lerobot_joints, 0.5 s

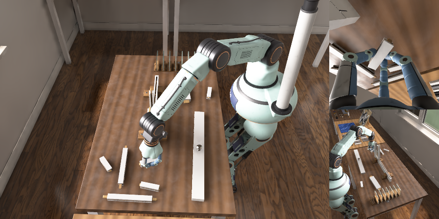R joints -40 60 61 -6 50 -70, 502 433 53, 6 3 -100, -40 91 0, 13, tips 0 -28 146, 7 4 146, -8 4 146. Torso joints 303. Base. Camera 421 1102 1097, 2 -69 -72, -100 -3 0
{"j1.pos": -40.3, "j2.pos": 60.2, "j3.pos": 61.2, "j4.pos": -6.3, "j5.pos": 50.2, "j6.pos": -70.0, "grip.pos": 9, "thumb_x.pos": 0.0, "thumb_y.pos": -27.5, "thumb_z.pos": 146.5, "index_x.pos": 6.8, "index_y.pos": 4.0, "index_z.pos": 146.3, "middle_x.pos": -7.7, "middle_y.pos": 3.7, "middle_z.pos": 146.0, "t1.pos": 302.9, "forward.pos": 0.0, "left.pos": 0.0, "turn_left.pos": 0.0}

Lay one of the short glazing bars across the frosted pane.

{"j1.pos": -41.8, "j2.pos": 43.5, "j3.pos": 91.8, "j4.pos": -2.1, "j5.pos": 20.4, "j6.pos": -43.8, "grip.pos": 0, "thumb_x.pos": 0.0, "thumb_y.pos": -11.8, "thumb_z.pos": 140.6, "index_x.pos": 3.8, "index_y.pos": -5.4, "index_z.pos": 142.7, "middle_x.pos": -4.6, "middle_y.pos": -6.9, "middle_z.pos": 141.6, "t1.pos": 302.8, "forward.pos": -0.2, "left.pos": 0.3, "turn_left.pos": 0.0}
